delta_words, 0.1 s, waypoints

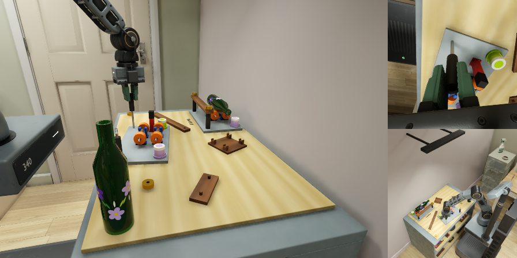R -222 177 744, 0 100 0, 82 0 57, 16. Base. Camera 317, 0 37 93, 100 -1 0

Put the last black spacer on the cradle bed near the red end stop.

R down 60 close 3 B499500500
